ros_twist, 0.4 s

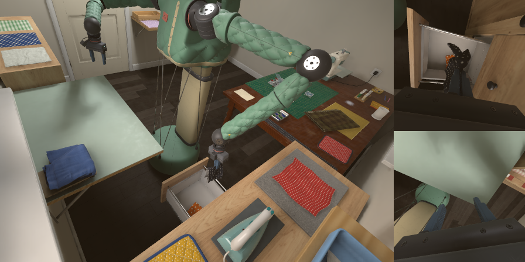R 501 -251 1012, 0 1 -100, 63 -78 -1, 66. L 214 673 764, 0 21 -98, -2 98 21, 3. Base. Camera 837 1038 1663, -53 -50 -69, -78 61 16

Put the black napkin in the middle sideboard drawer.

right_twist: {linear: {x: -0.007, y: 0.001, z: 0.000}, angular: {x: -0.02, y: 0.01, z: -0.07}}
right_gripper: {position: 0.066}
left_twist: {linear: {x: -0.018, y: 0.025, z: -0.164}, angular: {x: 0.17, y: 0.00, z: 0.00}}
left_gripper: {position: 0.000}
cmd_vel: {linear: {x: 0.000, y: 0.000}, angular: {z: 0.000}}
